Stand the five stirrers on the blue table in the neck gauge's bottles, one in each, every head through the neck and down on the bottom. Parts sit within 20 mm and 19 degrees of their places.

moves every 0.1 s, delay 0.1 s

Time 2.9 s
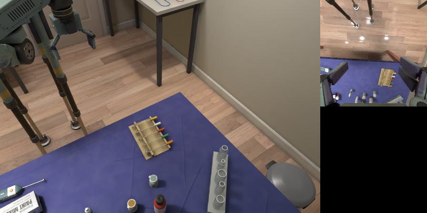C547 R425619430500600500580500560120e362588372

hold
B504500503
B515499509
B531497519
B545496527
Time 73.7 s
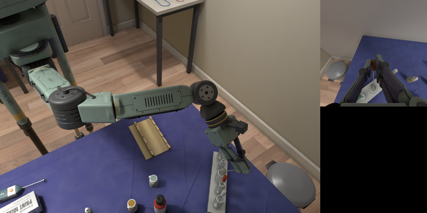C547 R565647331552565445427500432010e443610353

R500510500
R500509500
R500507500
R500505500
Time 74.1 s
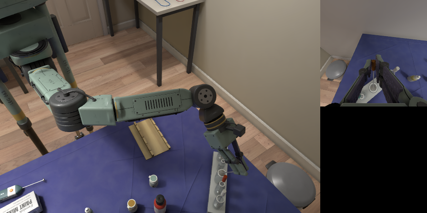C547 R564651332551565445427500432010e443612353

hold
hold
hold
R497498503496500496500
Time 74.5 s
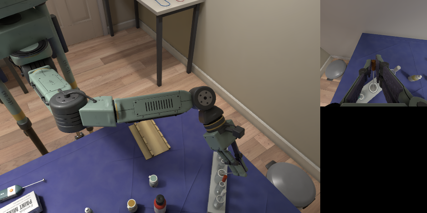C547 R564653332551566445427500432010e443612353

R493498507492500493500
R490499511488500490500
R488501514486500487500
R487506515485500486500
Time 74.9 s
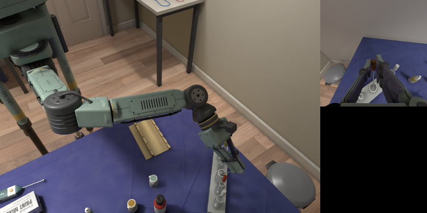C547 R562652334556558440427500432010e439611350

R486510515485500487500
R488512514487500488500
R490513511489500490500e504510500
R494514507493500494500e506503503
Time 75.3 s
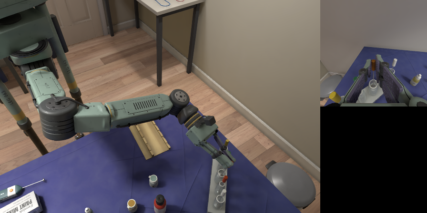C547 R557655340564533431427499432010e436615347

R498513503e506499504
R500510500e504499503
R500509500501500500510
R500506500
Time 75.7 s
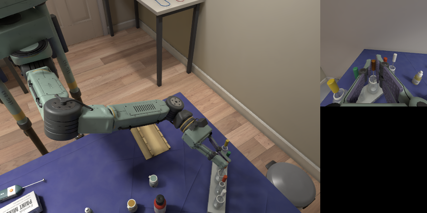C547 R555660342566522429427499432010e438615348

hold
hold
hold
hold
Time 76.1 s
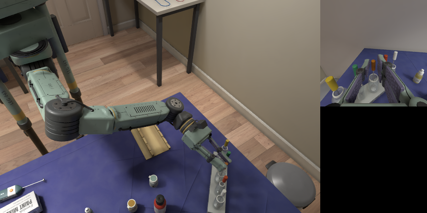C547 R555662342567522429427500432020e438616348

hold
hold
hold
R498491502501500502500
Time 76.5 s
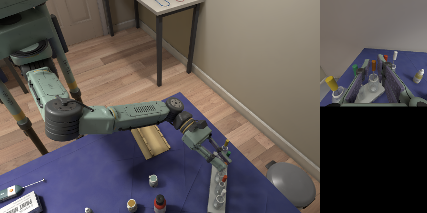C547 R555662342566522429427500432020e438616348

R495481505503500503500
R491469509505500505500
R489462512507500506500e488469502
R489458513508500507500e488466504
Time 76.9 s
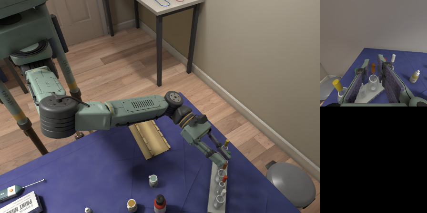C547 R553657343566526429427500432020e436611348

R490460513507500507500e489472504
R492470509506501505500e492488500
R494480506504501503500e496502497
R498491502502500502500e498506496
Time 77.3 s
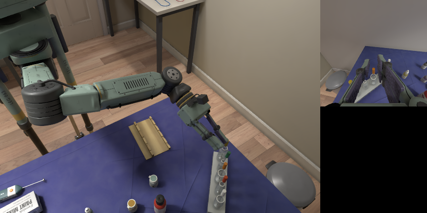C547 R549640349562540433427500432020e431601349

R500497501
hold
hold
hold
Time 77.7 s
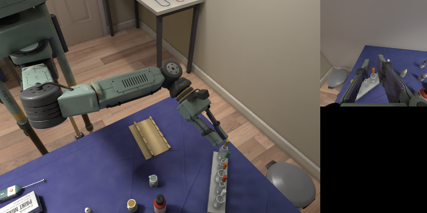C547 R548637350562542434427499432020e431602348

hold
hold
hold
hold
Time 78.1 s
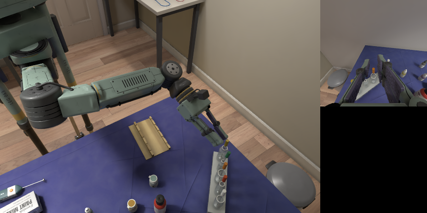C547 R548637350562542434427499432020e431602348

hold
hold
hold
hold
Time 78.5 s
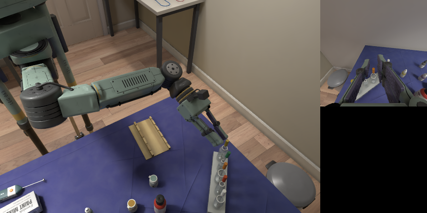C547 R548637350562542434427499432020e431602348

done
